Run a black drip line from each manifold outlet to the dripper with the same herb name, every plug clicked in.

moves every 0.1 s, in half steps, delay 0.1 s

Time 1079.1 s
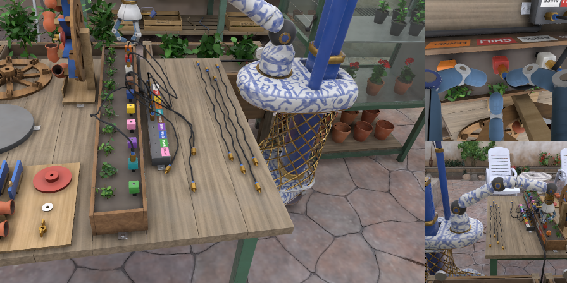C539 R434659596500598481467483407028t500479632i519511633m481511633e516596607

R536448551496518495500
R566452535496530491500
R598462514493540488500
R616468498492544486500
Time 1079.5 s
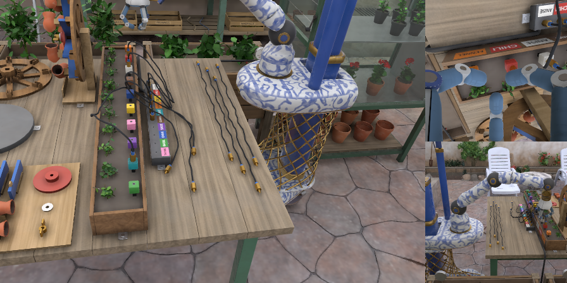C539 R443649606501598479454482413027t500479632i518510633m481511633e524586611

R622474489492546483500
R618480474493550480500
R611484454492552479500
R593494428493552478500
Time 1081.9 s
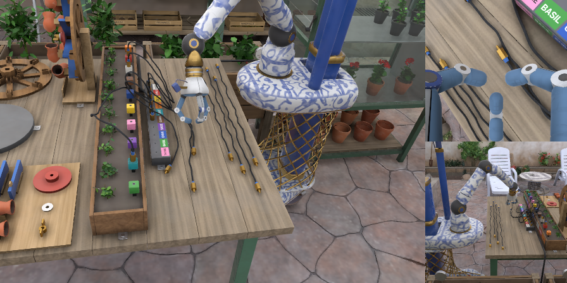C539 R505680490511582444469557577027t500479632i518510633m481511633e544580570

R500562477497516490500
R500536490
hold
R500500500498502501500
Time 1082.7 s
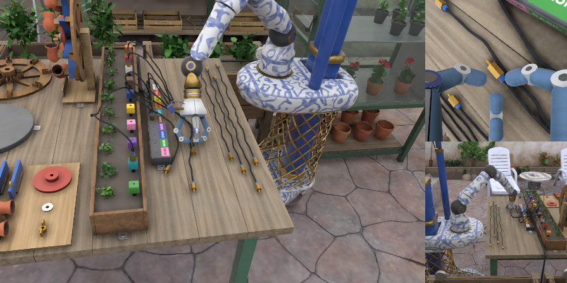C539 R504693484510580441484560579027t500479632i518510633m481511633e538588565

R502500486516508501500
R502502476528514501500
R505508474530512503500
R508514481524508505500
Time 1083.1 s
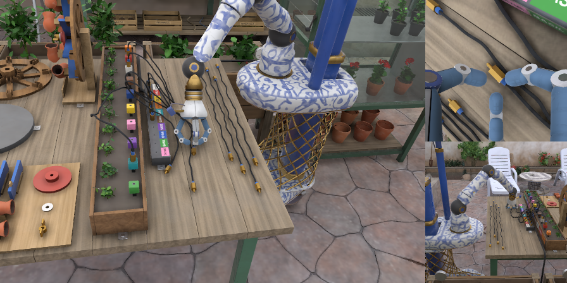C539 R505694481507586450489551586027t500479632i518510633m481511633e544589558

R522512493512496503500
R538504501506486501500
R545498506500480500500
R545500506500478500500
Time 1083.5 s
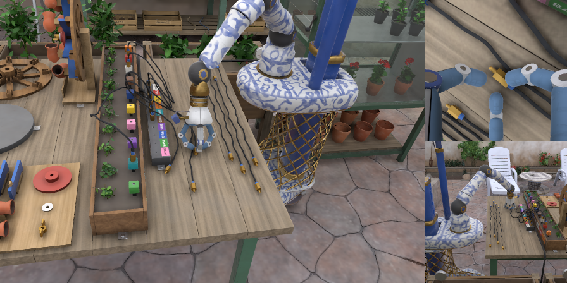C539 R509697480506592460486540590027t500479632i518510633m481511633e550591552

R543500508500478500500
R540500507499480498500
R520498513488488494500
R496494518477496492500
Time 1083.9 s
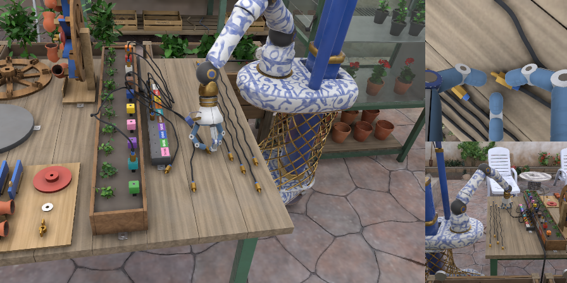C539 R519697481512591461472541587027t500479632i519510633m481511633e551588554

R484492519474498492500
R488494517478500491500
R492498509488500494500
hold
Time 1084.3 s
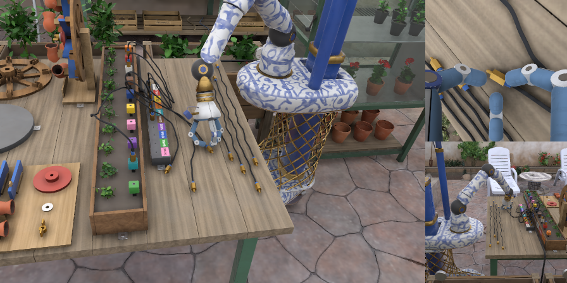C539 R518695484518582447473557578027t500479632i518510633m481511633e542586564

R500500500499500498500
hold
hold
R502496493512484506500
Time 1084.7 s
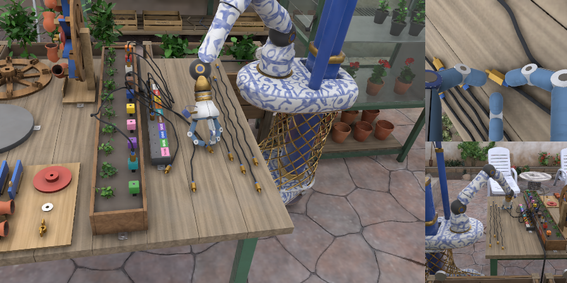C539 R517695485520581445474559577027t500479632i518510633m481511633e540587565

R504494489522470513500
R506502488525468514500
R508510494521472512500
R526510511512470506500
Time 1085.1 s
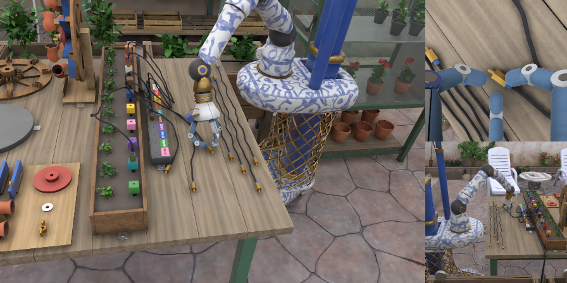C539 R518695484522589459456546577027t500479632i518510633m481511633e545589558

R539502526503468500500
R520496527491478492500
R493494518481492484500
R478494511478498481500
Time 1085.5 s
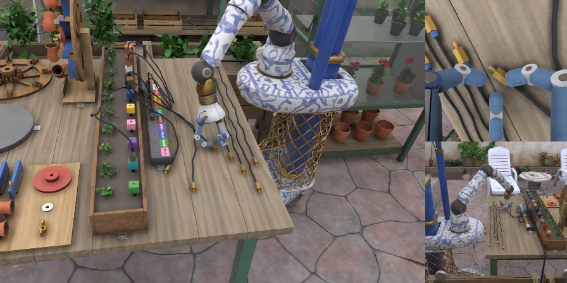C539 R524696488529590467441544568027t500479632i519510633m481511633e545589558

R482494509481500484500
R489496506488500491500
R497498502
hold
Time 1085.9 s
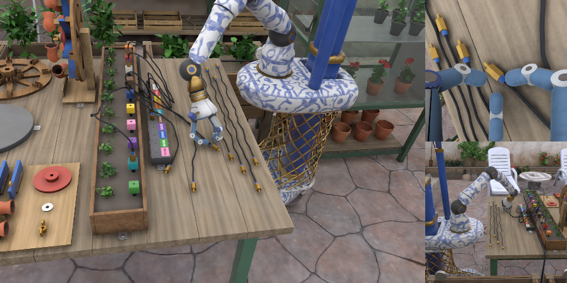C539 R520695489538581456446558561027t500479632i519510633m481511633e536591564

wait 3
R500500500
R500502500
hold
hold
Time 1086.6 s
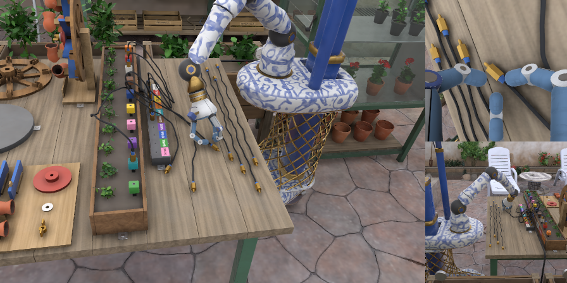C539 R520695489538581456446559560027t500479632i519510633m481511633e536591564

hold
R505506494502498499500
R512512489
R510516490500498500500
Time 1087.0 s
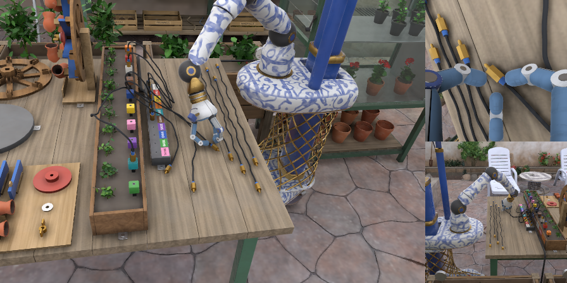C539 R521696488539581457446559560027t500479632i519510633m481511633e536592563

R505516496
R502510499
hold
hold
Rt500505500i495498500m504498500
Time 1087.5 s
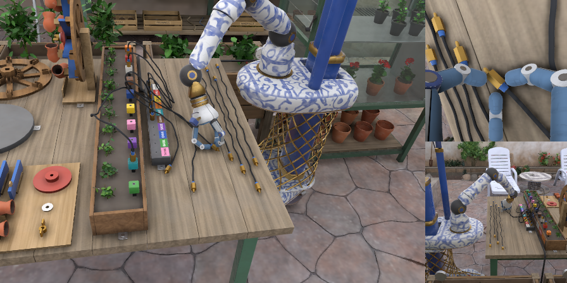C539 R522698487539581457445558560026t500479632i518510633m481510632e536594562

R500500500
Rt500504500m504498500
Rt500504500i495498500m505498500
Rt500504500i496497500
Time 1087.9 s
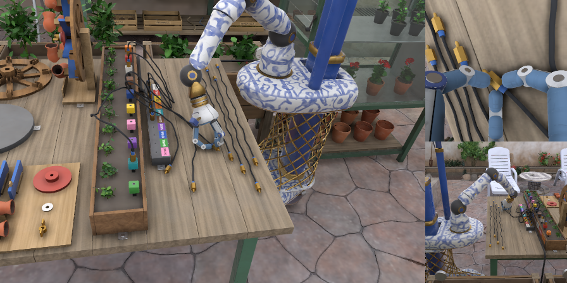C539 R522698487539581457445559560017t500484632i514508633m485508633e536594562

Rt500504500i500500499m500501500
Rt500500499i497499498m503499498
Rt500501498i495498496m506497496
Rm505497497
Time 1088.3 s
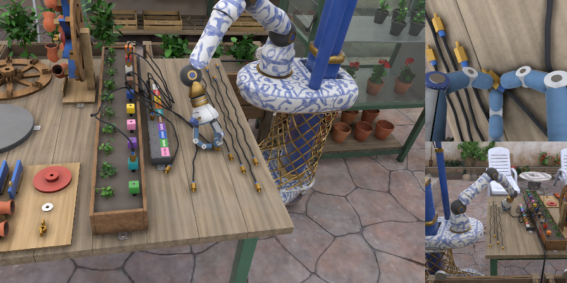C539 R522698487539581457445559560013t500487632i513507632m487507632e536593562

R500500500t500502499i494497497m505497497
Rt500503499m506498497
R500502500i493496496m507497496
Rt500503499i492496495m508497495
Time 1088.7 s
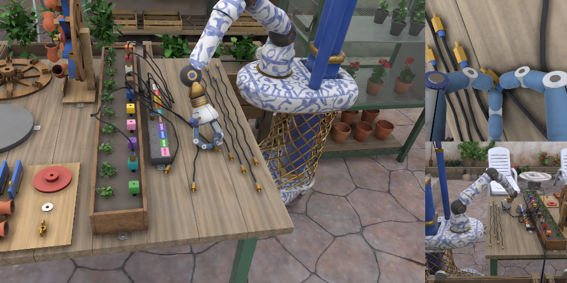C539 R522698487539581457446559560011t500488631i512507633m487506632e536594562

Ri491496494
R500498500t500503499i491495493m509496494
R500490500t500503499i490495492m510496493
R500480500
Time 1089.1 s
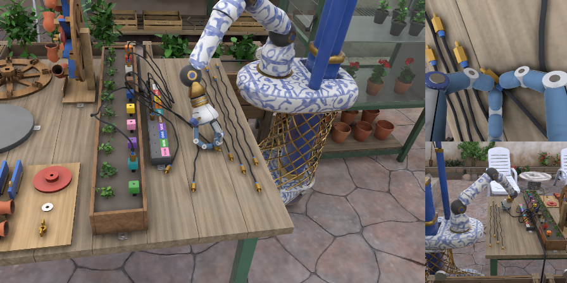C539 R522698487539581457446559560010t500489630i512506633m488506632e536594562

R500474500t500504499i488495492m511495492
R502468499506498505500
R502460496518498514500t500503499
R505454496527500522500i488495491
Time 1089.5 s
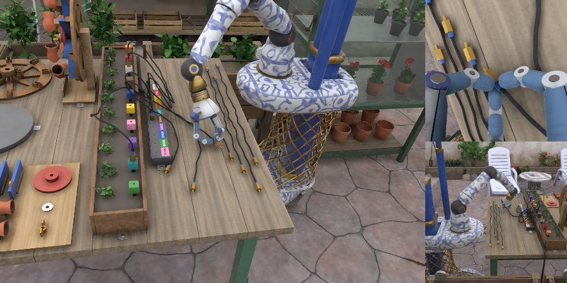C539 R522692487537584460443555562009t500489631i512506633m488506632e538590562

R503450498529500526500
R500460497523500520500
R500482497511500512500
hold
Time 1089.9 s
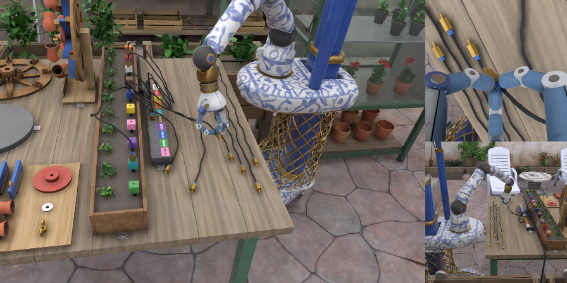C539 R522683487523594475437534570009t500489630i512506633m488506632e551585558

hold
R500498500
R500494517500490500500m512496491
R502488549500472497500
R503484578498456494500
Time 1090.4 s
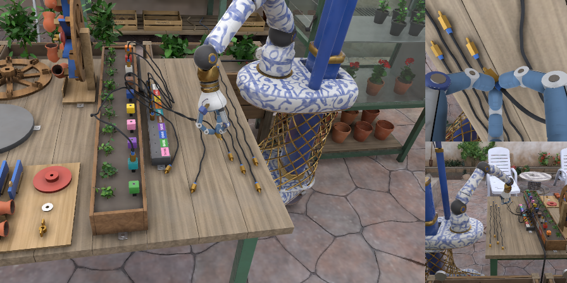C539 R522683488523595477434533568009t500489630i512506633m488506632e552584559

R505480596498446494500
R504478605498442494500t500502499i487496490
R503478608498440494500
R502480609499438496500
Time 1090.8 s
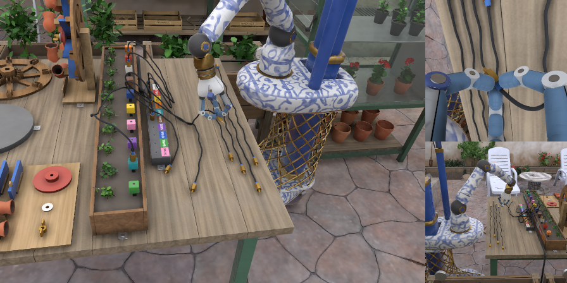C539 R523679508533593485415536538009t500489630i512506633m488506632e549578568

R499482608499438498500
R493484608500438503500
R487486610499440506500t500505497i489495493m511494492
R484490609497440510500
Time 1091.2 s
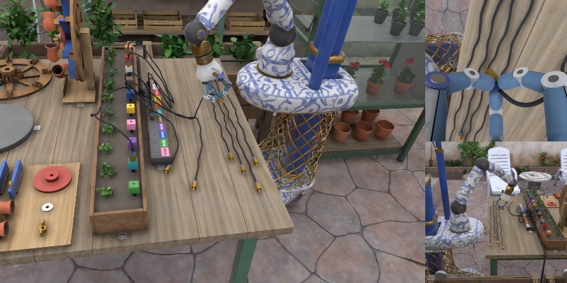C539 R522675532537593500407537496008t500489630i510505631m488506632e550573578

R482492609497440512500
R482492609497442512500
R479492608495442514500
R476492608495444514500
